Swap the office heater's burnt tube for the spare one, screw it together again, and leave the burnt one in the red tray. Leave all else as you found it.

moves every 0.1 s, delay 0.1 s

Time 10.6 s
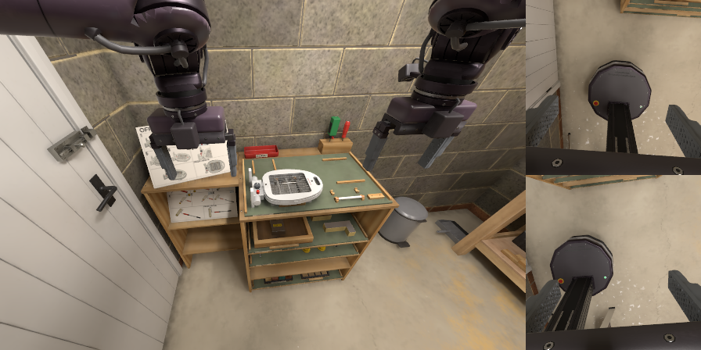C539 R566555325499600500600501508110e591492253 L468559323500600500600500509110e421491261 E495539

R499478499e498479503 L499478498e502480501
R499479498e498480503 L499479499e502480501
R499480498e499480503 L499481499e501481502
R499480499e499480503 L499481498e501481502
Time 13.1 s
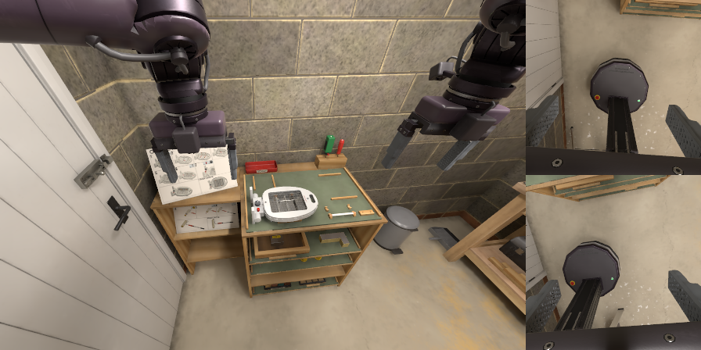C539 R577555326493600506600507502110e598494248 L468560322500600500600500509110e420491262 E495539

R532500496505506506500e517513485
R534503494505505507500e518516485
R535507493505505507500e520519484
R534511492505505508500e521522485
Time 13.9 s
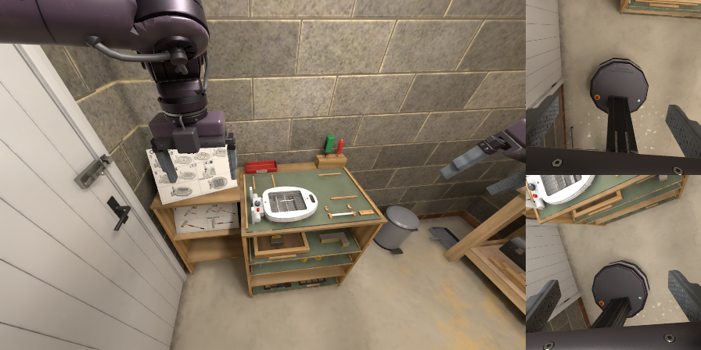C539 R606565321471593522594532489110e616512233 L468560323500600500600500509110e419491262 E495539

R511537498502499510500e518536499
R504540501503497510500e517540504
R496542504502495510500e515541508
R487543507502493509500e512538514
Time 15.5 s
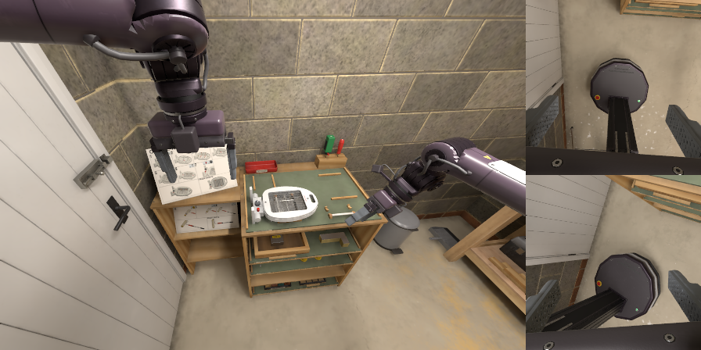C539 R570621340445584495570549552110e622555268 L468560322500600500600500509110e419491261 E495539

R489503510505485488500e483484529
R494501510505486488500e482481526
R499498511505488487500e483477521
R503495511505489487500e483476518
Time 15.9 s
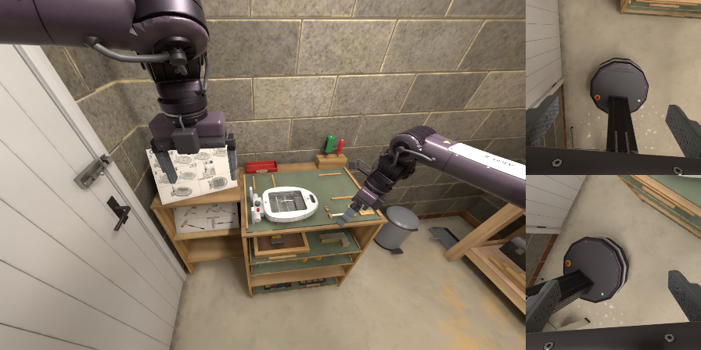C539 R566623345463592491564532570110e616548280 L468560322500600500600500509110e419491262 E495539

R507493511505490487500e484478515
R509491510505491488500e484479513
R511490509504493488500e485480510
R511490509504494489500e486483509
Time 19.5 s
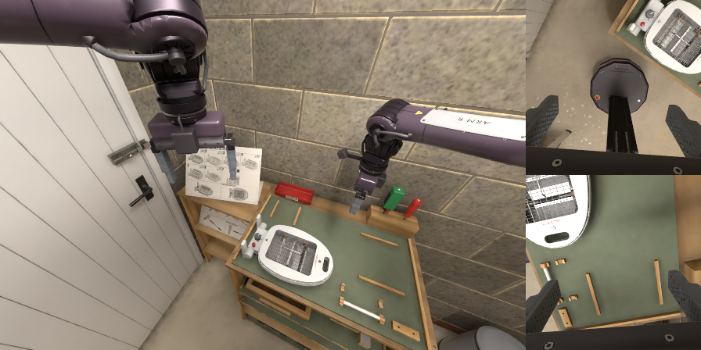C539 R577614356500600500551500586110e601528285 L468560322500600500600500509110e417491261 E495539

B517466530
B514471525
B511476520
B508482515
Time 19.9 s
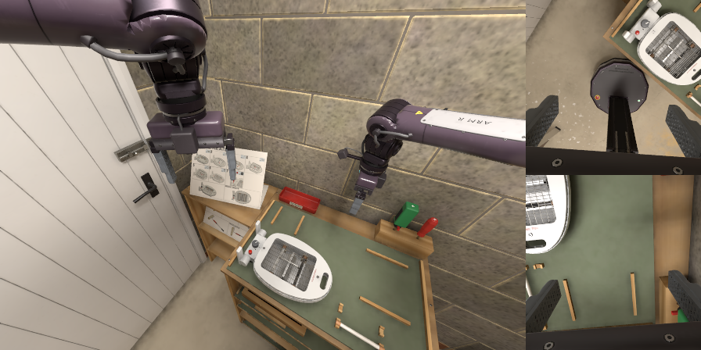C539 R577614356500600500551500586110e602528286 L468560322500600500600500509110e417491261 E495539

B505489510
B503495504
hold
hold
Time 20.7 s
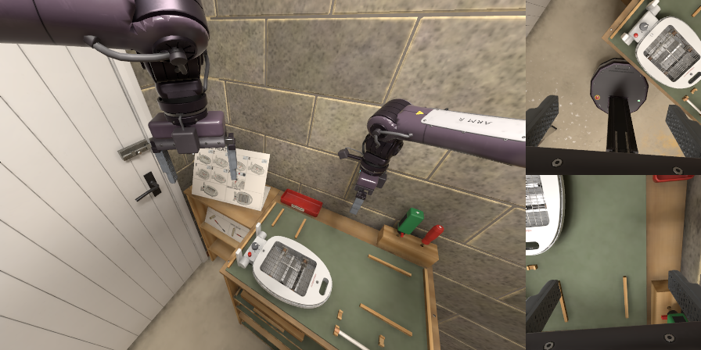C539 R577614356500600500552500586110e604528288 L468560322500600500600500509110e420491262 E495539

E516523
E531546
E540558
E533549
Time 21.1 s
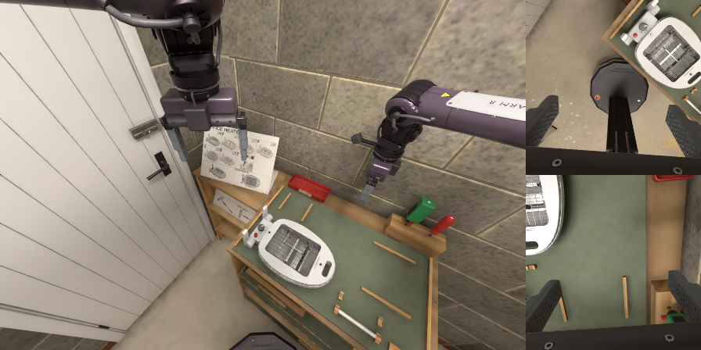C546 R587612350500600500558500581110e608526280 L476558326500600500600500501110e422488269 E500546

hold
hold
hold
hold
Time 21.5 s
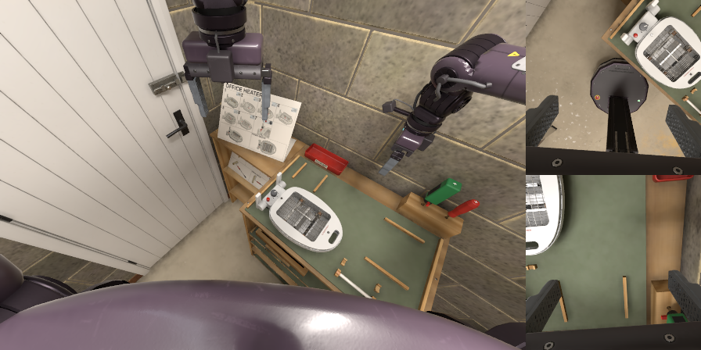C554 R598609344500600500566500576110e612524272 L485556329500600500600500491110e426486278 E505554

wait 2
R499499498500500500497
R506500497
R515501496500500500490
R527503494
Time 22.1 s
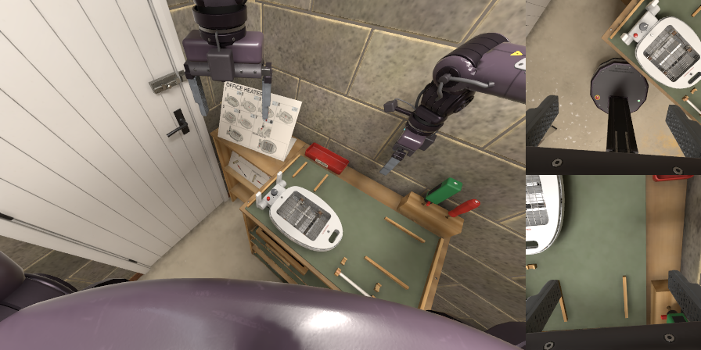C554 R599610343500600500566500576110e613524272 L485556329500600500600500491110e426486278 E505554

R538505493500500500490
R546506491
R550507490500501499491e505505495
R552508489e503505497
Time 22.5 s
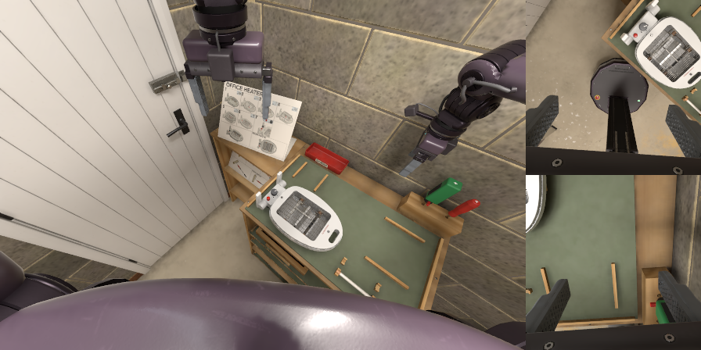C554 R615612341499600500565501576090e616526268 L485555329500600500600500491110e426486278 E505554

R552507490501500500490e502507501
R552507490e501511505
R551507490500500499494e498513511
R545506491
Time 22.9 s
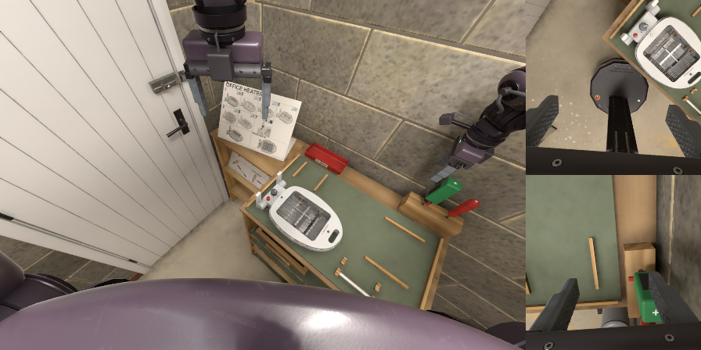C554 R639616337499600500566500575071e618530267 L485556329500600500600500491110e426486278 E505554

R537504493500501499497
R526503494
R515501496
R506499497
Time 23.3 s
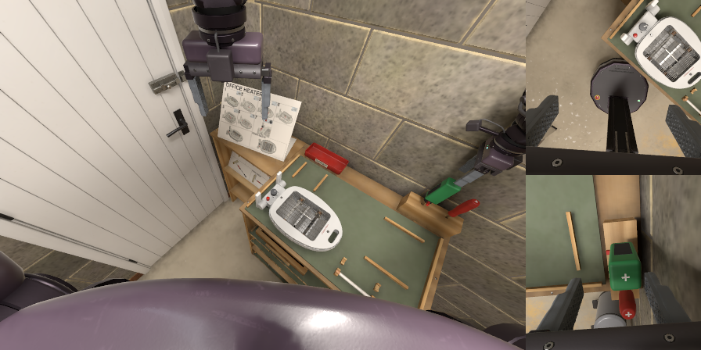C554 R656619334500600500567500575062e615534272 L484556329500600500600500491110e425486278 E505554

hold
hold
hold
hold
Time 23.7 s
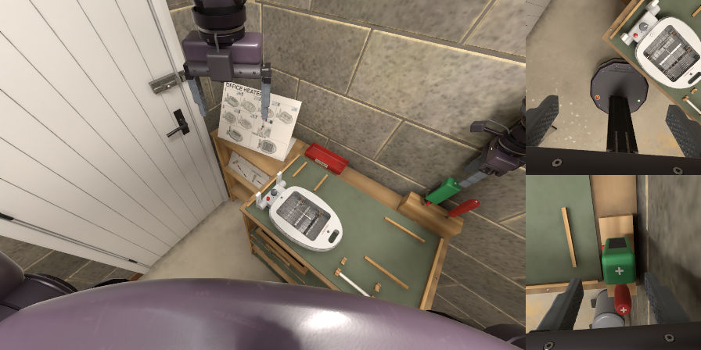C554 R659619334500600500567500575062e615535273 L484556329500600500600500491110e426486278 E505554

hold
R497499497
R496499496
R496498496
hold
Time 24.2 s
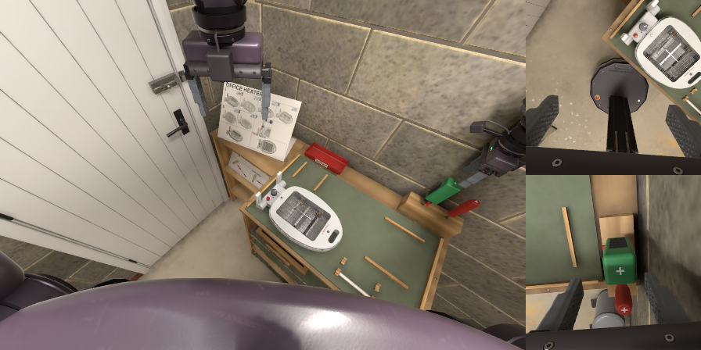C554 R658619333500600500567500575062e615535272 L484556329500600500600500491110e426486278 E505554

hold
hold
R499506498
R500515499500499500503
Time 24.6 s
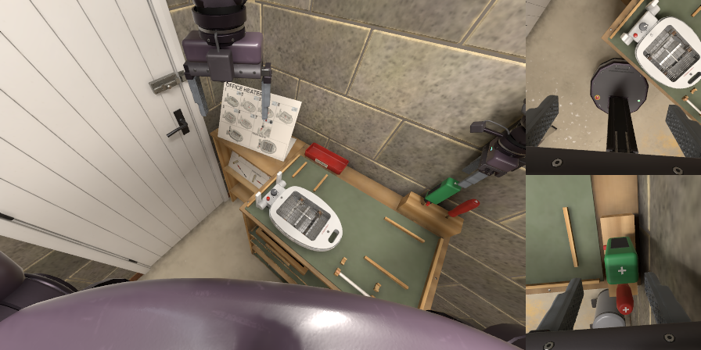C554 R658619333500600500567500575062e616534272 L484556329500600500600500491110e426486278 E505554

R501523499e497520510
R502527500e496526512
R502530499501500500500
R501529499501499500500
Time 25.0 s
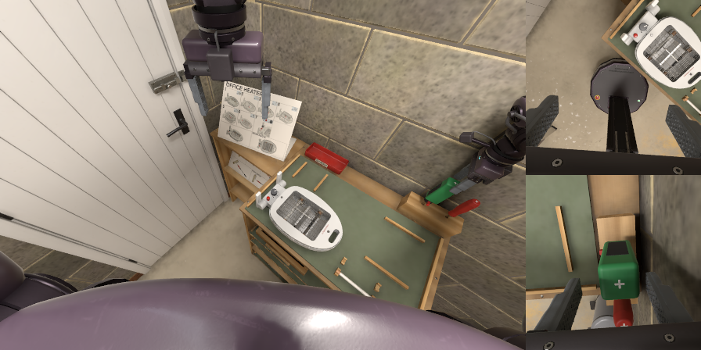C554 R659630334500600500566500575065e615541274 L485555329500600500600500491110e426486278 E505554

R500527499
R498524499
R497519498e493520509
R498513498e493517509
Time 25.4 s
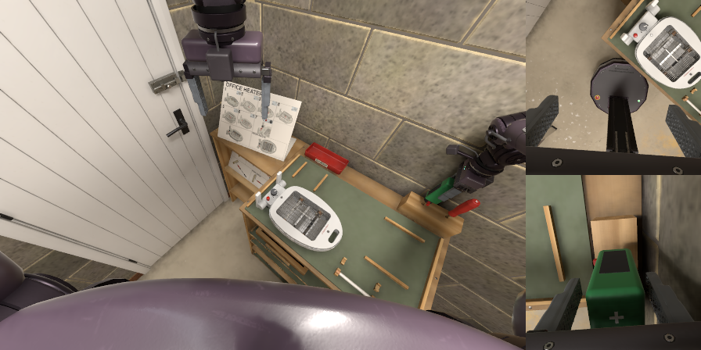C554 R660642334500600500565500576065e614549277 L484555329500600500600500491110e426486278 E505554

R498507497e495509506
R498501497500500500500e496504505
hold
R497498498500500500460
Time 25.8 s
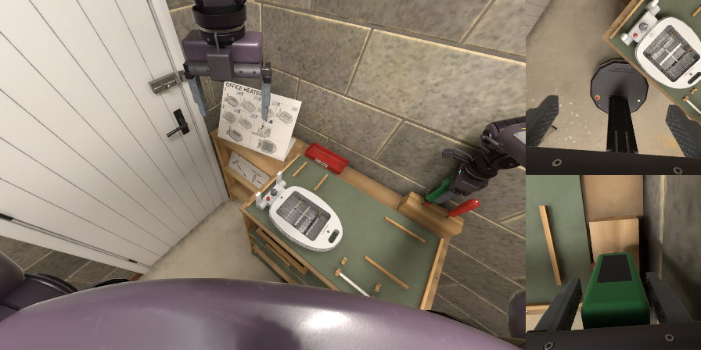C554 R660645334500600500565500576065e613553278 L484555329500600500600500491110e426486278 E505554

R497498498500500500460
R498499498500500500460
R498499497
R497498497500500500460
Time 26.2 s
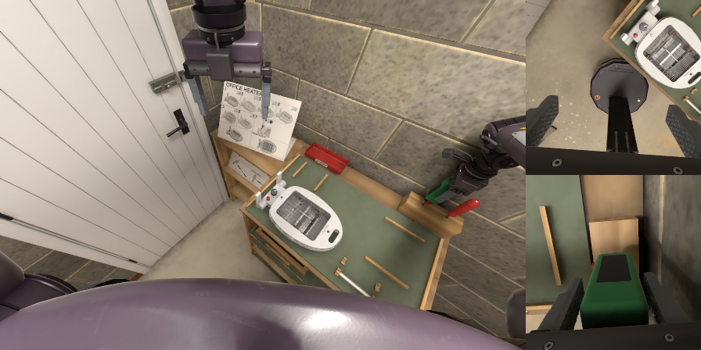C554 R660645334500600500565500576054e612553279 L484555329500600500600500491110e426486278 E505554

R497498497501500500460
R497498497500500500490
R498498497500500500490
R497498498500500500490
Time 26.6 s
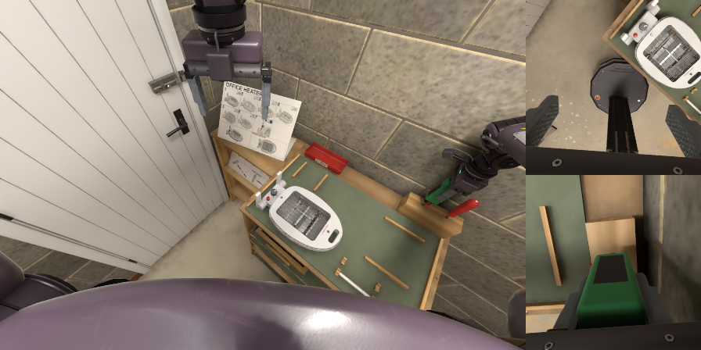C554 R660645334499600500565500576042e613553278 L484555329500600500600500491110e426486278 E505554

hold
hold
hold
hold
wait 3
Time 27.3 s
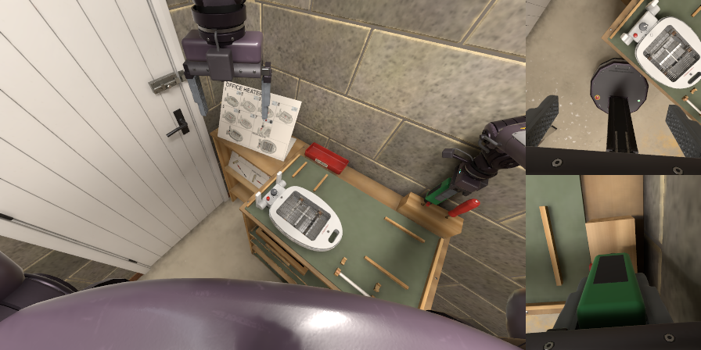C554 R660645334499600500565500576042e612553278 L484555329500600500600500491110e426486278 E505554

R497497497
hold
R497497497
hold
hold
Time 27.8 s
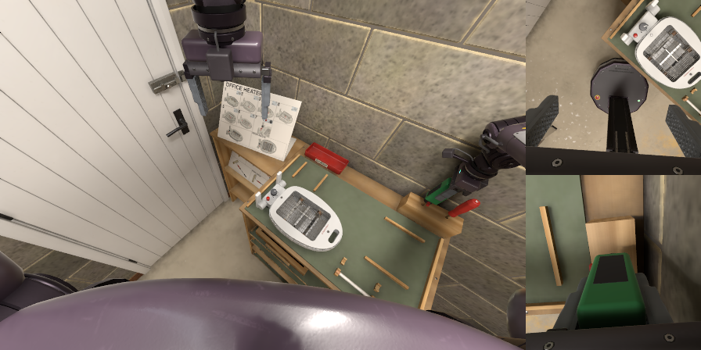C554 R660645334499600500565500576042e613553278 L484555329500600500600500491110e426486278 E505554

R497488497
R497477497
R497467497
R496460496
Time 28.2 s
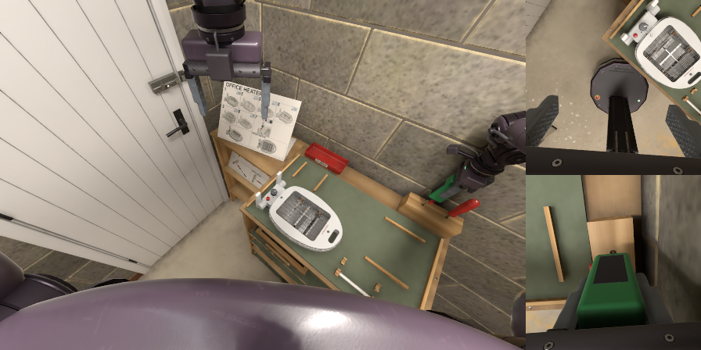C554 R660639334500600500565500576042e613550277 L484555329500600500600500491110e425486278 E505554

R495457496
R492461496
R475473496
R459484497500499500500 L498500499
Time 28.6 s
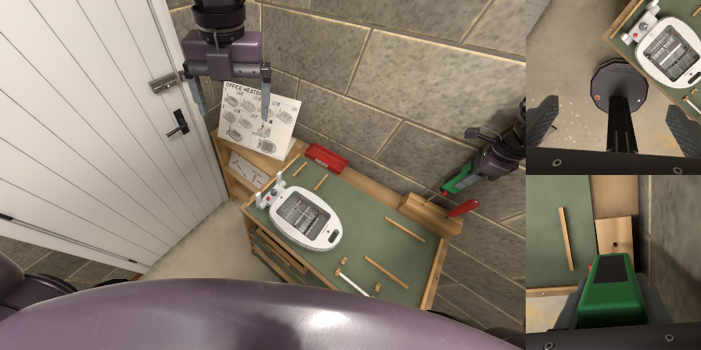C554 R658623334499600500565500576042e615541273 L484555329500600500600500491110e425486278 E505554

R447490497500498500500e511491478 L499503500502504500500
R441492497500498500500e507494485 L499508502504509499497
R439494498500497500500e504498490 L500515505508515498500
R438495499e500498499 L501521509511522497495
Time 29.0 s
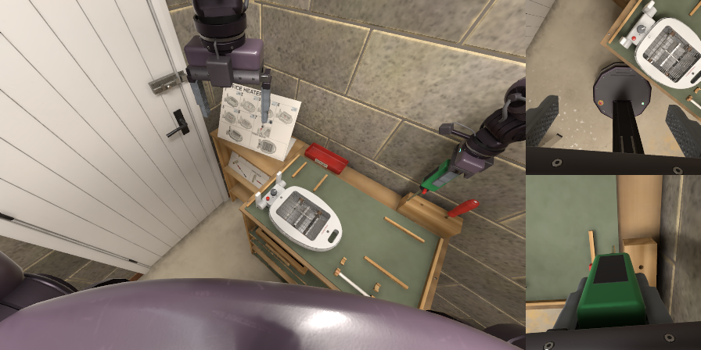C554 R634620333500600500563500577042e621537262 L485558331501600504598500482110e424486279 E505554

R438495498500498500500e498495503 L503525511512528495500e477516510
R439495498500497500500e495491507 L504528511513531493497e469523514
R440495498e493491511 L506529510513532491500
R439495498500498501500e490492517 L506528509512532489500
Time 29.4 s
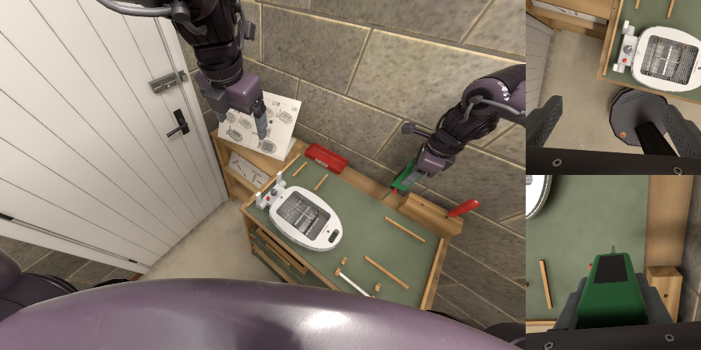C554 R608618333501600500560499580042e622535261 L487570336514597520581500442102e413493282 E505554

R439495498500498501500e487487519 L507528509511532488500
R440495498500498501500e483486523 L507528508510532487495
R440495498500498501500e481491526 L507528506508532486500
R440496498500497500500e479491528 L507528506506532485500e478541513
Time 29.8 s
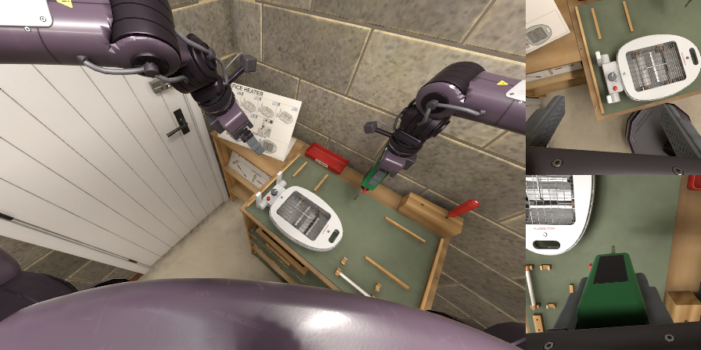C554 R582617333500600500558500581042e617530268 L491583340542588520544500410097e400505285 E505554

R440496498500497500500e473484529 L507528506504532484500e485542517
R440495498e469485529 L506528505502532484495e493539519
R440495498500498501500e468491529 L505527503500532484500e505533523
R441496498500497501500e466496529 L505526502498532484500
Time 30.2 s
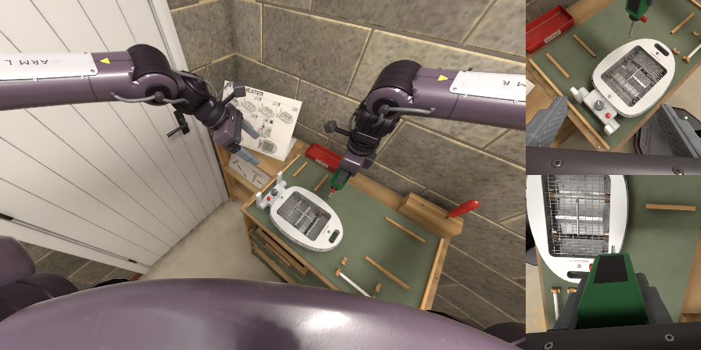C554 R556615332500600500555500583042e607524279 L495596343566575497496500400092e394522291 E505554

R442495498e463496528 L504523501497529486500
R443495497500498500500e459493525 L504519500497525488500
R446495497e458493521 L503514499497518492500
R451495497501498501500e462497517 L501509498498511495497
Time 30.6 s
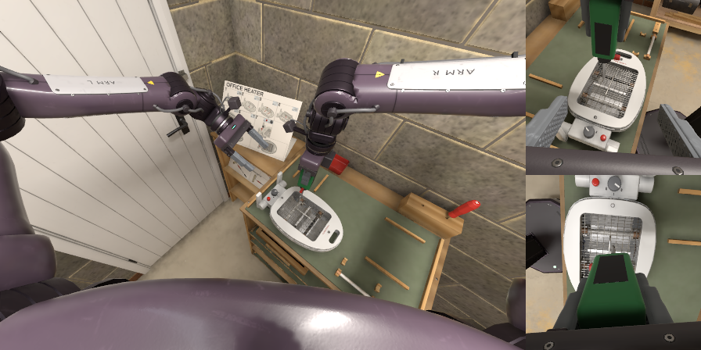C554 R530614332501600500552500585042e591521290 L497606343572560464455500411092e403531301 E505554

R463496497501498501500e472501513 L500503498499505498497
R477497497e480502509 L500500497500501500497
R490498498e489500504 L502499498501500500497
hold
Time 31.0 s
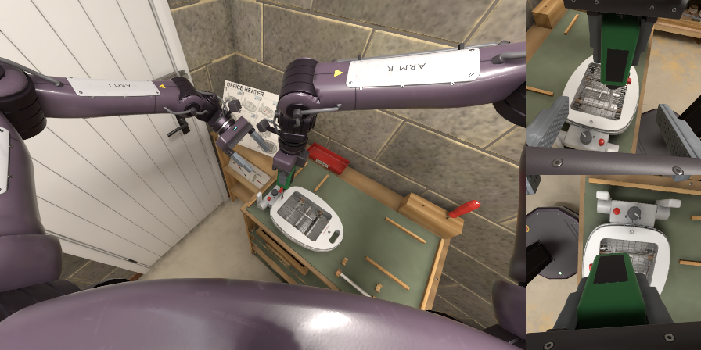C554 R516613331500600500551500586042e579521296 L497607343571557458449500414089e408533305 E505554

L502499499
hold
R501498499
hold
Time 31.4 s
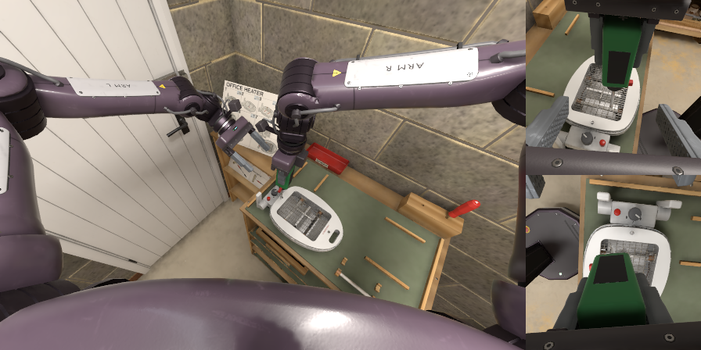C554 R516613332500600500551500586042e578520296 L497607344571557458449501414089e407533305 E505554

hold
hold
hold
R503499499 L501499498
R505500499 L501499497
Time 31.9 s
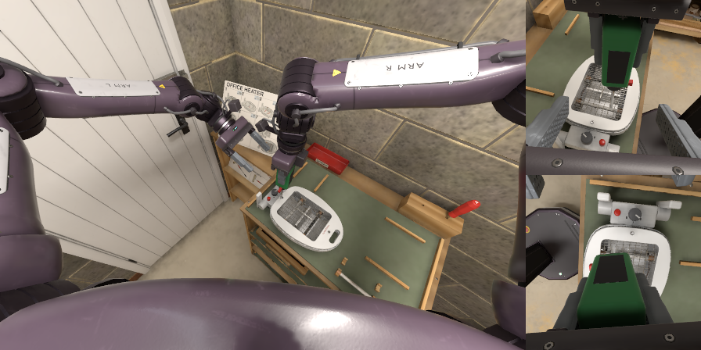C554 R516613332500600501551500586042e578520296 L497607344571557458449501414089e407533305 E505554

hold
L501499498
hold
hold
R500499500 L506504496
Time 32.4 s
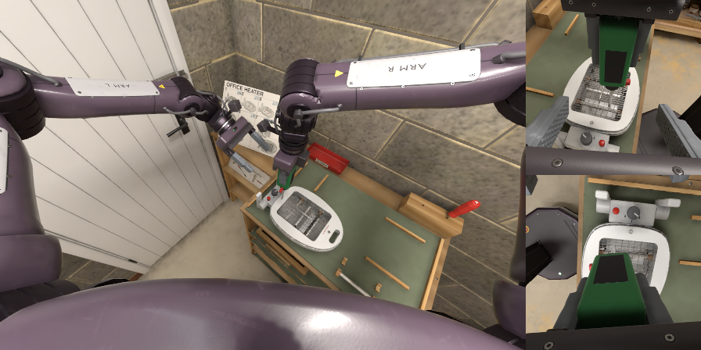C554 R517614332500600501551500586042e579521296 L497607343571557458449501414089e407533305 E505554

R500499500499500500500 L512510494
L520516491
L525521488
L528524486499499501500
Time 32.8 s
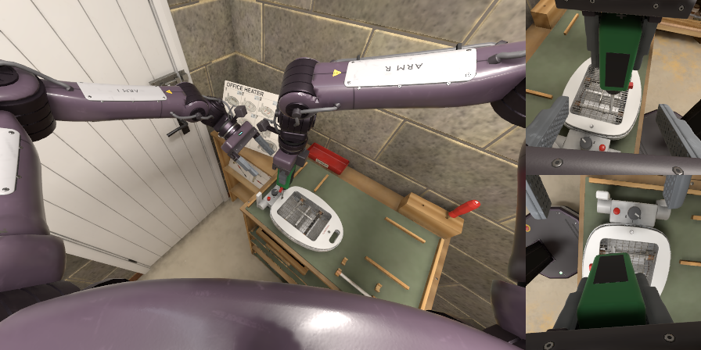C554 R517614332500600499551501586042e578521296 L502611341570557458449501414089e410535307 E505554

L529524486
R501498499 L527522487
L523519489
L519515492
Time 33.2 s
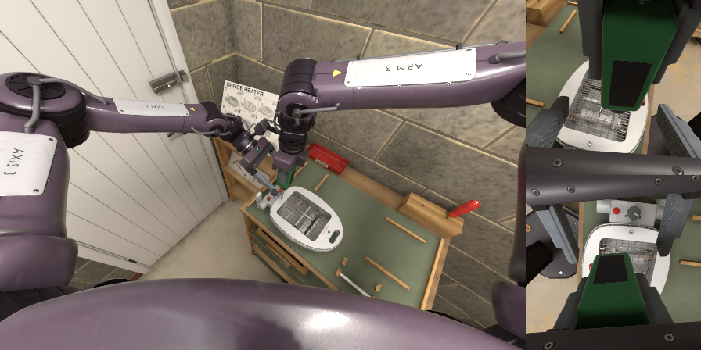C554 R517614332500600500551500586042e578521296 L514622336570557458449499414089e416543311 E505554

L516510494
L511505500
L507501506
hold
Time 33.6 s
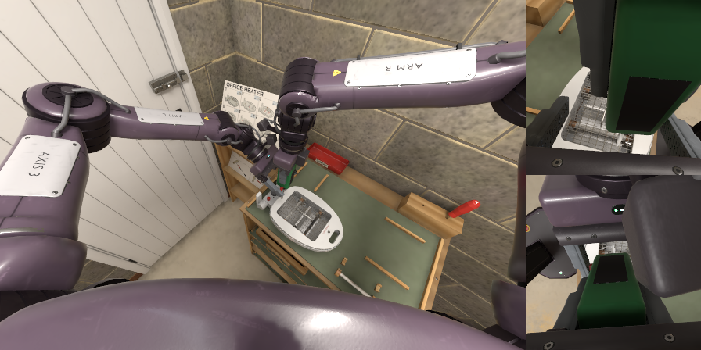C554 R517614333500600500551500586042e578521296 L521627334570557458449499414090e421547313 E505554

L500499501
L493496497
L485491497
L477483504
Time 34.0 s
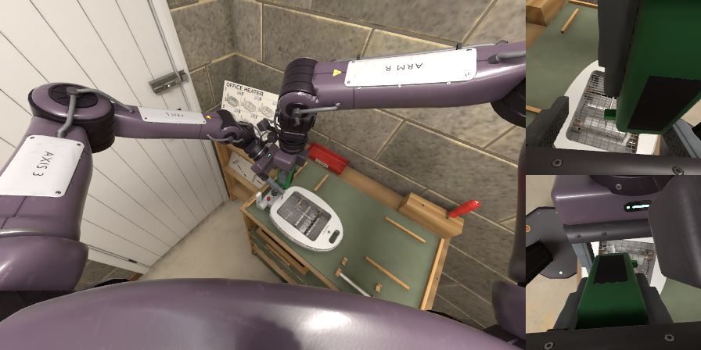C554 R517614332500600499551501586042e578521296 L520627336570558458449499414089e421547312 E505554

L470478511500500500497
L463481510501498503500e484480491
R500499499 L458489505501495507487e480477488
R501501503 L457502494501491512500e476484485
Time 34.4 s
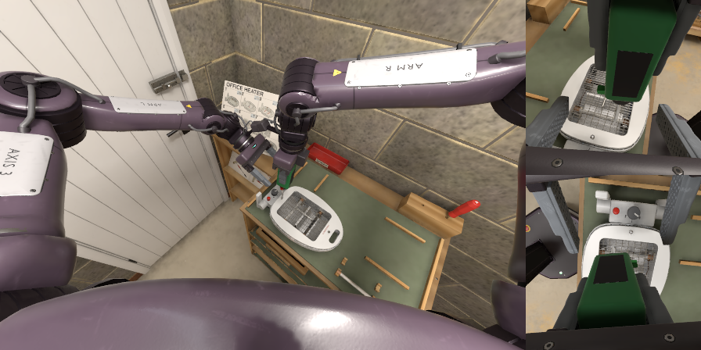C554 R517614332500600500551501586042e578521296 L508619340570559460451499413089e413540309 E505554

R503504509 L457514485502487517477e471494482
R504508514 L456521480503486520500e468502480
R504510517 L455522479503486520488e472505480
R503508516 L455522479502486520500e476507481
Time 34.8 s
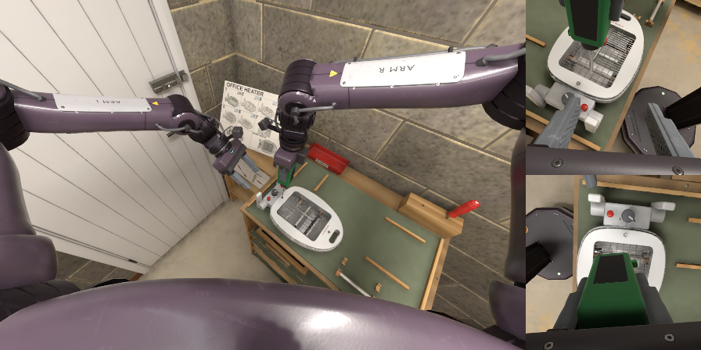C554 R518616337500600499551501586042e577522298 L488624335560575474469492405066e399536300 E505554

R503504511 L455522479502486521490e480507483
R503502504 L455522478503486521500e483505484
L455521478503485520490e484508484
L454520478502485520500e486509486
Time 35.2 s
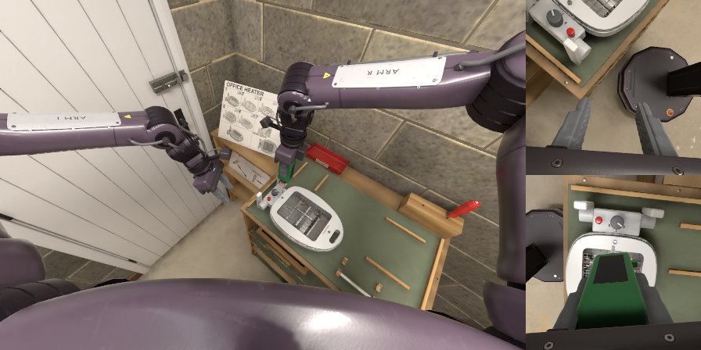C554 R519619342500600499551501586042e575524299 L468634326539591488493490401046e388538290 E505554

L454520478502486520492
L458519479502487519500e493508493
L463516482502488517496e496510496
L473511487502491512500
